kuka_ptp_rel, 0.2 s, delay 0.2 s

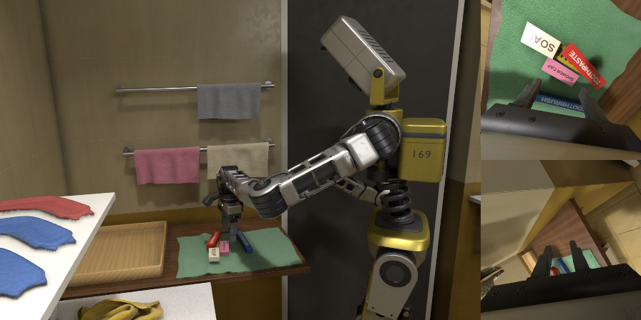R joints -6 5 -23 129 -8 -77 -75, 413 -110 95, 69 12 -71, -70 -11 -70, 34. L joints 59 32 -69 83 62 -88 -87, 500 169 63, 5 0 -100, 72 -70 4, 74. Torso joints 488. Base. Camera -9 1129 571, 42 -88 -23, -91 -42 -3

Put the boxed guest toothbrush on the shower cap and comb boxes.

L: PTP_REL {A1 -0.93, A2 -0.69, A3 0.87, A4 1.17, A5 -1.60, A6 -0.84, A7 9.14}
L: GRIP(67.5)
